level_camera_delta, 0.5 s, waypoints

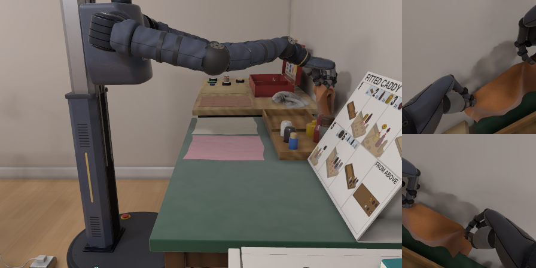R 453 225 1284, 35 93 10, 94 -34 -6, 0, tips 18 51 122, 18 64 124, 6 45 62, -10 43 56, -22 42 51. L 471 239 1458, 32 94 -14, -94 34 7, 0, tips 13 -45 125, 23 -44 123, 6 -56 126, -10 -43 56, -22 -42 51. Base. Camera 1150, -1 29 96, 100 3 0

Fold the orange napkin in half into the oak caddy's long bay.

R496525500500501500500t501519490i502478492m500500500r500500500l501499501 L499525500499501499500t504476490i497506497m500515493r500499499l500499499 B500500500
